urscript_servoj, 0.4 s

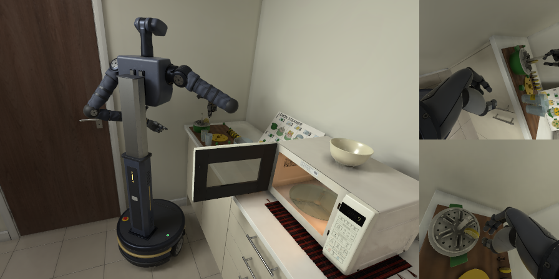R joints 17 64 -36 122 41 -56 32, 466 -264 150, 3 1 -100, 95 31 3, 13, tips 15 33 125, 24 61 125, 6 61 125, -10 40 66, -22 39 59. L joints -40 18 -19 118 61 -30 39, 240 9 61, -1 -98 -18, -84 -9 53, 10, tips 15 -30 124, 15 -64 125, 6 -44 74, -10 -40 66, -22 -39 59. Torso joints 906. Base. Camera -1109 -837 701, 86 30 -41, 36 -93 6
servoj([0.2987, 1.1110, -0.6231, 2.1307, 0.7125, -0.9823, 0.5562]) # right
rq_move(220) # right
set_thumb([0.015, 0.033, 0.125]) # right
set_index([0.024, 0.061, 0.125]) # right
set_middle([0.006, 0.061, 0.125]) # right
set_ring([-0.010, 0.040, 0.066]) # right
set_little([-0.022, 0.039, 0.059]) # right
servoj([-0.6950, 0.3170, -0.3365, 2.0575, 1.0718, -0.5305, 0.6809]) # left
rq_move(230) # left
set_thumb([0.015, -0.030, 0.124]) # left
set_index([0.015, -0.064, 0.125]) # left
set_middle([0.006, -0.044, 0.074]) # left
set_ring([-0.010, -0.040, 0.066]) # left
set_little([-0.022, -0.039, 0.059]) # left
set_torso([0.906])
set_base([0.000, 0.000, 0.0000])

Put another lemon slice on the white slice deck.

servoj([0.2978, 1.3203, -0.6361, 1.8996, 1.2578, -0.6565, -0.0419]) # right
rq_move(221) # right
set_thumb([0.014, 0.033, 0.124]) # right
set_index([0.024, 0.061, 0.126]) # right
set_little([-0.021, 0.039, 0.059]) # right
servoj([-0.6943, 0.3176, -0.3361, 2.0573, 1.0729, -0.5310, 0.6814]) # left
set_thumb([0.015, -0.029, 0.125]) # left
set_ring([-0.010, -0.040, 0.065]) # left
set_little([-0.021, -0.038, 0.059]) # left
set_base([0.000, 0.000, 0.0003])
